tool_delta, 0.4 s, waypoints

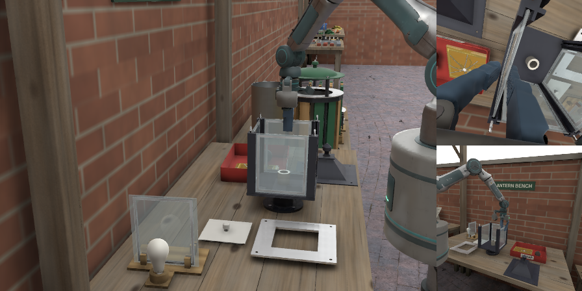R 239 431 1635, 0 100 0, -23 0 -97, 18. Base. Camera 684, 0 29 96, 100 1 0

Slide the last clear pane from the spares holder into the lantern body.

R492514391500499499512 B500500500
